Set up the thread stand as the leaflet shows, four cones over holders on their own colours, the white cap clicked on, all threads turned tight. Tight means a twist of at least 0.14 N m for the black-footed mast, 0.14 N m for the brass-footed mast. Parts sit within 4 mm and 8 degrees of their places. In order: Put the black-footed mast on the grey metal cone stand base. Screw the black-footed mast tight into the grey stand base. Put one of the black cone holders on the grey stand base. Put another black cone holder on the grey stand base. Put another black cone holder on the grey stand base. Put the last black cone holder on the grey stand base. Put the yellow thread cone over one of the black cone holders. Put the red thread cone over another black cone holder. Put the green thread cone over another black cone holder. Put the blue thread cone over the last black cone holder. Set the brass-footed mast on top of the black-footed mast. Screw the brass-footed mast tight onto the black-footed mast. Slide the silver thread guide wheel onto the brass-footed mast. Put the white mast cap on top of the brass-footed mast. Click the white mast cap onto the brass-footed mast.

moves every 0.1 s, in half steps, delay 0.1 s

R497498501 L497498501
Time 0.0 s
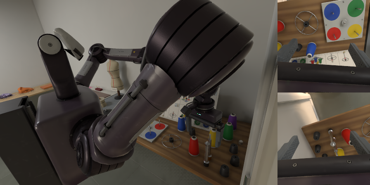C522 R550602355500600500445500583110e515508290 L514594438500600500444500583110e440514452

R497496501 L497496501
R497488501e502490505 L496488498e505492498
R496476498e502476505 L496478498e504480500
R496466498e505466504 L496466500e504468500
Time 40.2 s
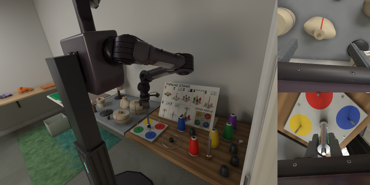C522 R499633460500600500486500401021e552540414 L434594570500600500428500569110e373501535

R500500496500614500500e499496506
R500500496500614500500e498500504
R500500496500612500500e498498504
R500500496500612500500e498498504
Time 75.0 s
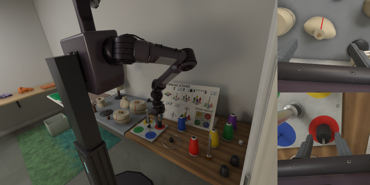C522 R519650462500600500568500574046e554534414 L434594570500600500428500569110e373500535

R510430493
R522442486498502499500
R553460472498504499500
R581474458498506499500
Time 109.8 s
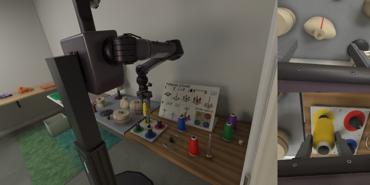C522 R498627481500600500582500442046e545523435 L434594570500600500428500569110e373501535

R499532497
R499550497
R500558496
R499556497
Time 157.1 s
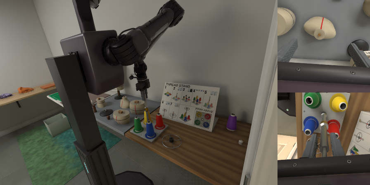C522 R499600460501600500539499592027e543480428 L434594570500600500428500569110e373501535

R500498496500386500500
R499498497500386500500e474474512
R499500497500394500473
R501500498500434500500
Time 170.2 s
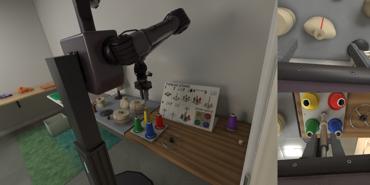C522 R498601460500600500585500447027e549490425 L434594570500600500428500569110e373501535

R500500496500386500500
R500498496500386500500e483474508
R501498498500386500500
R501498498500388500500
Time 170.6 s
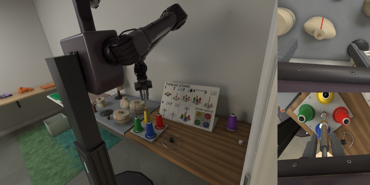C522 R499601460500600500595500530027e546485427 L434594570500600500428500569110e373501535

R499500497500388500500e482476509
R500500496500386500500
R499498497500386500500
R499498497500386500500e475474511
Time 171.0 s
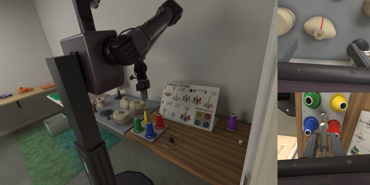C522 R499601460500600500540500592027e542479429 L434594570500600500428500569110e373501535

R500500496500386500500
R500500496500386500500
R501498498500394500473
R501498498500434500500
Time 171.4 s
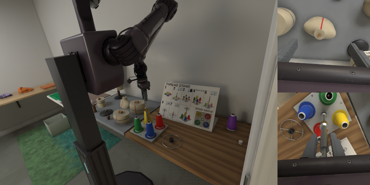C522 R499601460500600500456500590027e537474431 L434594570500600500428500569110e373501535

hold
hold
R499500497500500500500
hold
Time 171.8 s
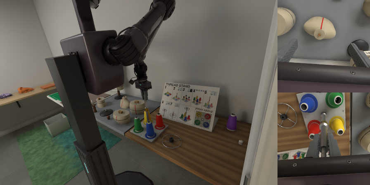C522 R499601460500600500432500574015e535472431 L434594570500600500428500569110e373501535

R500500496500508500500
R500500496500548500500e507508499
R500500496500590500500
R499500497500610500500
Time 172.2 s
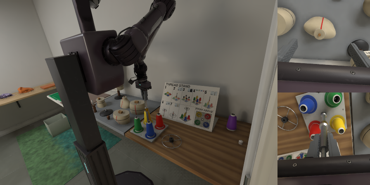C522 R499601460501600500444500583015e535473431 L434594570500600500428500569110e373501535

R500500496502614501500
R500500496502614501500e523524493
R499500497500614500500
R500500496502614501500
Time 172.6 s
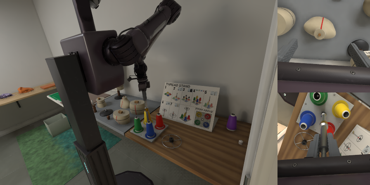C522 R499601460500600500525500597015e541478429 L434594570500600500428500569110e373501535

R500500496502612501500
R500500496502612501500e518524491
R500500496502614501500
R500500496500614500500
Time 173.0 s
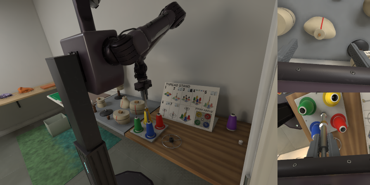C522 R499601461500600500589500545015e545484427 L434594570500600500428500569110e373501535

R500500496502614501500e514526493
R500500496502614501500
R498500495500614500500
R498500495500614500500e511526494
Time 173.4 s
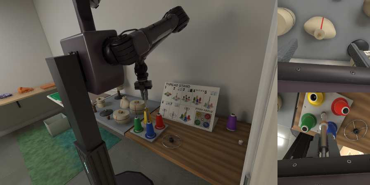C522 R499601461500600500587500451015e550491425 L434594570500600500428500569110e373501535

R498500495500612500500
R498500495501612498500
R498500495501614498500e508522497
R497500497500614500500
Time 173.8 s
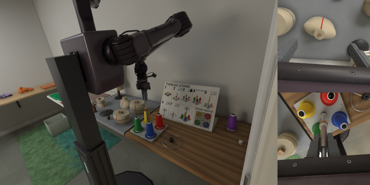C522 R499601460500600500531500405015e551495424 L434594570500600500428500569110e373501535

R497500497500614500500e505520498
R497500497500614500500
R497500497500612500500
R499500497500614500500e507520494
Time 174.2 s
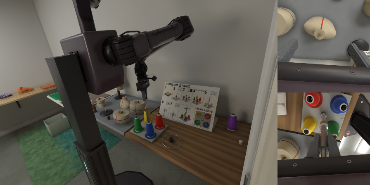C522 R499601460500600500448500415015e553500423 L434594570500600500428500569110e373501535

R499500497500614500500
R499500497500614500500
R499500497500606500500e503518497
R499500497500566500500
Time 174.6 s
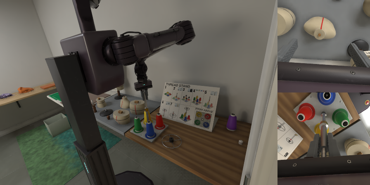C522 R499601460500600500401500484015e554505421 L434594570500600500428500569110e373501535

hold
R499500497500504500500
hold
hold
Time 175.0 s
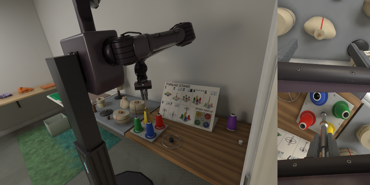C522 R499601460500600500401500513015e554506421 L434594570500600500428500569110e373501535

R499500497500500500512
hold
hold
hold
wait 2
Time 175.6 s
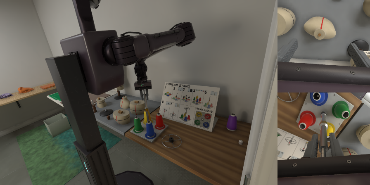C522 R499601460500600500401500513027e554506421 L434594570500600500428500569110e373501535

R502500496500492500500
R502498496500450500500
R500498496500406500500e495482506
R499498497500386500500
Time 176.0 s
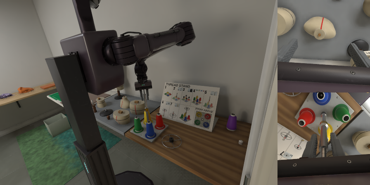C522 R499601460500600500401500488027e554505421 L434594570500600500428500569110e373501535

R499500497500382500500
R499500497500382500500e495476506
R500498496500382500500
R501498498500382500500
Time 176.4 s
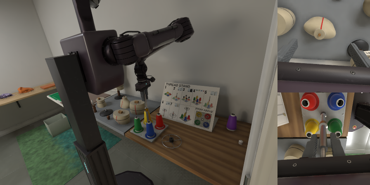C522 R499601460500600500457500410027e553499423 L434594570500600500428500569110e373501535

R500500496500380500500e493476506
R499498497502382501500
R499498497500382500500
R500500496500382500500e487474509
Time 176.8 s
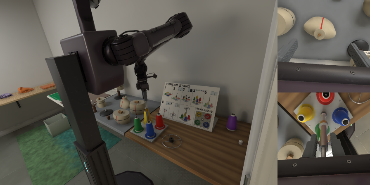C522 R499601460500600500533500406027e551495424 L434594570500600500428500569110e373501535

R502500496500382500500
R501498498500382500500
R499498497500382500500e487476509
R500500496500382500500
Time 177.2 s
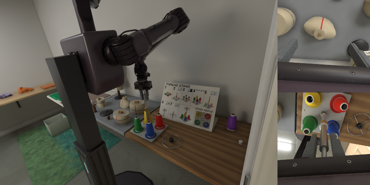C522 R499601460500600500594500467027e549490426 L434594570500600500428500569110e373501535

R499500497500382500500e485474508
R501498498500382500500
R501498498500382500500e483472508
R500500496500382500500
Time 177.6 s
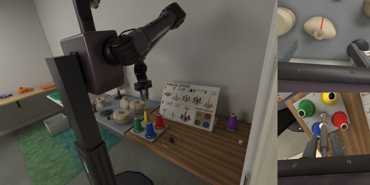C522 R499601460501600500585499552027e545484428 L434594570500600500428500569110e373501535

R500500496500390500473
R499498497500430500500
hold
hold
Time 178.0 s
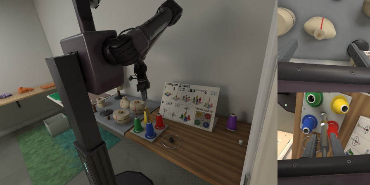C522 R499601460501600500537500593025e542480429 L434594570500600500428500569110e373501535

hold
hold
R500500496500508500500
R500500496500548500500e504506500
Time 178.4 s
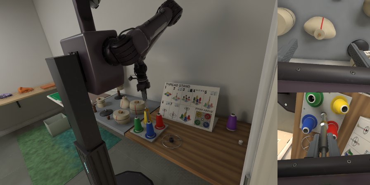C522 R499601461501600500538500593015e542480429 L434594570500600500428500569110e373501535

R500500496502592501500
R500500496502614501500
R500500496502618501500
R500500496502616501500e517526492
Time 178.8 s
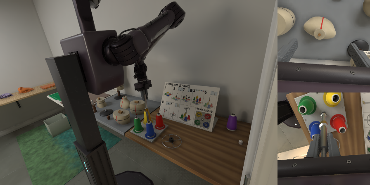C522 R499601461501600500588500548015e544483428 L434594570500600500428500569110e373501535

R500500496502616501500
R500500496502616501500
R498500495502616501500e512526492
R498500495503618499500
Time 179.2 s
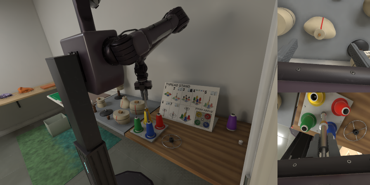C522 R499602461500600500593500463015e548489426 L434594570500600500428500569110e373501535

R498500495503618499500
R498500495503616499500
R498500495500616500500e509522495
R497500497500618500500
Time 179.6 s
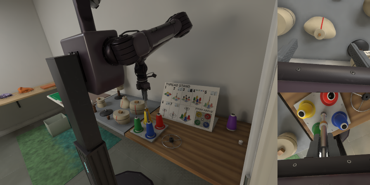C522 R499602460500600500531500405015e551495424 L434594570500600500428500569110e373501535

R497500497500618500500
R497500497500616500500e510524493
R497500497500616500500
R499500497500618500500e507520494
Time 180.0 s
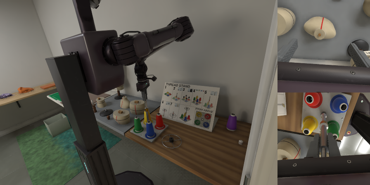C522 R499602460500600500447500415015e553500423 L434594570500600500428500569110e373501535

R500500496502620501500
R501500494502618501500
R500500496500610500511e503518499
R500500496500570500500
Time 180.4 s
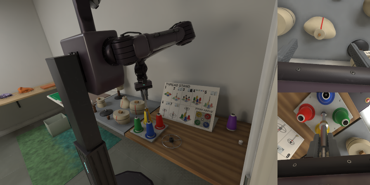C522 R499602460500600500401500487015e554505421 L434594570500600500428500569110e373501535

hold
hold
hold
hold
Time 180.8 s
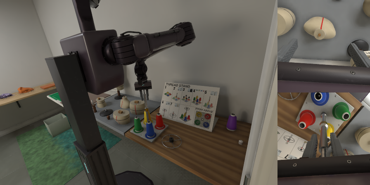C522 R499602460500600500400500507027e554506421 L434594570500600500428500569110e373501535

R499496497500496500500
R499476497500474500500e495468502
R499452497500448500500e492436498
R499434497500428500500e492430490
R499428497500418500500e493440481
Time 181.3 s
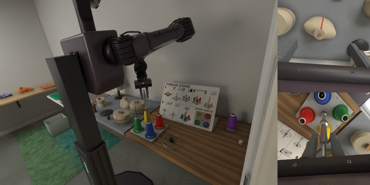C522 R499597460500600500401500487027e553499421 L434594570500600500428500569110e373501535

R500434496500422500500e494452480
R500444496500436500500e491450482
R502468496500462500500e491464491
hold
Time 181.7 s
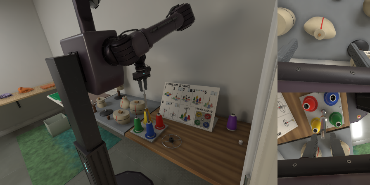C522 R499582460500600500423500436027e552486417 L434594570500600500428500569110e373501535

R499500497
hold
R502496496500502500517
R511484494
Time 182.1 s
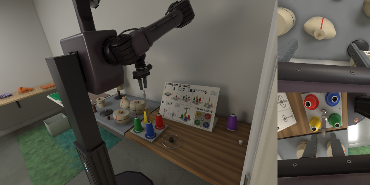C522 R499581460500600500427500432027e551484416 L434594570500600500428500569110e374501535

R527474495
R552490493
R572520487
R577558481500502500500
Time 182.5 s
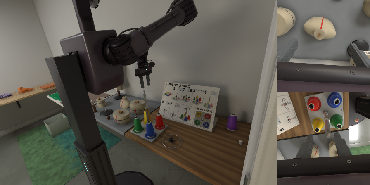C522 R505578460500600500426500432044e553484410 L434594570500600500428500569110e373501535

R573586476e523546464
R562602471501502498500e518552475
R550608468501502498500e519558478
R539610463501504498500e519576474
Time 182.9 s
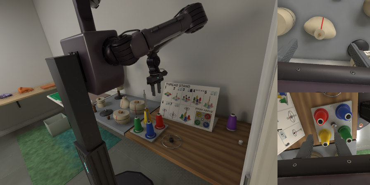C522 R521595456500600500425500433044e558493401 L434594570500600500428500569110e373501535

R535612459e516594461
R530612454502502501500e510588460 Le507504503
R527610451502502501500e501576459
R522606442e498568453
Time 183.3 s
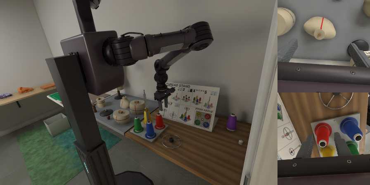C522 R528620447500600500424500435044e561511394 L434594570500600500428500569110e373502535

R517600431501504498500e493566439
R510588416e488552435
R503574413e484542431
R499562436e485534456
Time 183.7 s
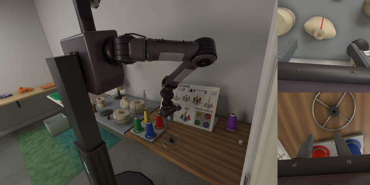C522 R532642433500600500423500436044e560525381 L434594570500600500428500569110e373501535

R498550462
R500528485500502500500
R499508497
hold
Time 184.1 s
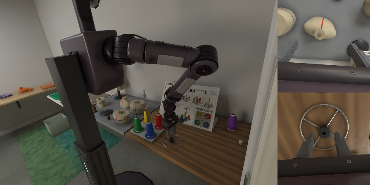C522 R532653423501600500422500437044e558530375 L434594569500600500428500569110e373501535

hold
R497516497
R497534497
R496540498
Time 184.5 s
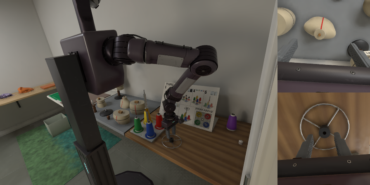C522 R532655423501600500422500437044e558531376 L434594569500600500428500569110e373501535

R498536499
R498522499
hold
hold
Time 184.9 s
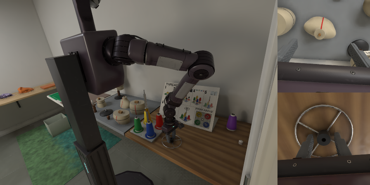C522 R532662423500600500422500437044e557536379 L434594570500600500428500569110e373501535

R499498497500500500476
hold
hold
hold
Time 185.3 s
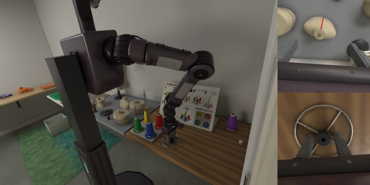C522 R532662423500600500422500437044e557536379 L434594569500600500428500569110e373501535

hold
hold
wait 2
R499486497500500500490
R499468497
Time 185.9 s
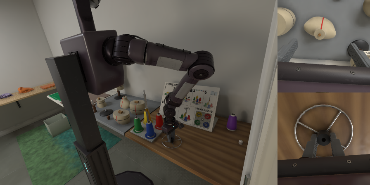C522 R532662423500600500422500437027e557536379 L434594569500600500428500569110e373501535

R501442498
R501418498e506456468
R499400497e504448462
R498390499e500450458
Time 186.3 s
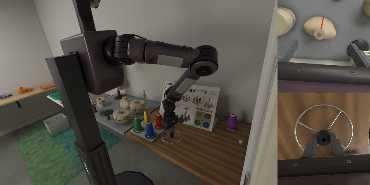C522 R532650423500600500422500437026e558529373 L434594569500600500428500569110e373501535

R499386502e496454461
R500386504e496458471
R501386516e501462483
R502388529e506466505
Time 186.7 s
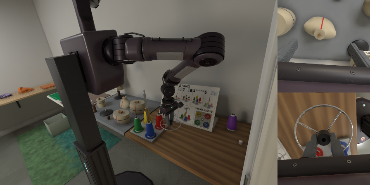C522 R532626424500600500422501437026e557519364 L434594569500600500428500569110e373501535

R501400551e516470541
R498412572e523466570 Le504500502
R489418581499500502500e521442593
R480418581e512416598
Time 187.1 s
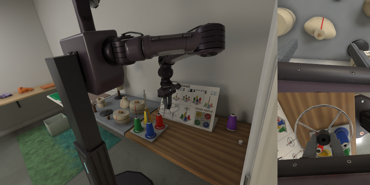C522 R532604434500600500422500437026e559511371 L434594569500600500428500569110e374501535

R470412570e497400587
R463408556e482400571
R455404545e474408556
R446406541e466410550
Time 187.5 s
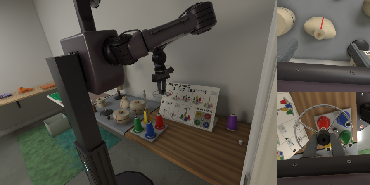C522 R526585450500600500422500437026e559491389 L434594570500600500428500569110e373501535

R436416534500498500500e465426548
R427428528e467448547
R427458519e475470548
R431490510e484486550
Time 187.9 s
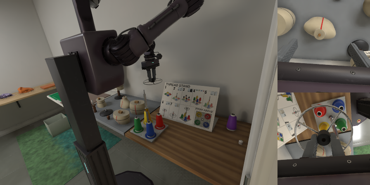C522 R512566459501600500423500437026e551475399 L434594570500600500428500569110e373501535

R446528503e491506553
R460556501e496522556
R477564498e502530547
R490554498e505528533
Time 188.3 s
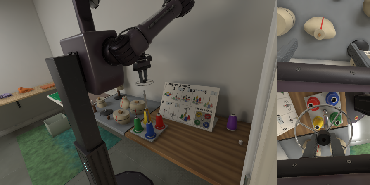C522 R500571461500600499423500437026e548475411 L434594570500600500428500569110e373501535

R498530495
R498508495
hold
hold
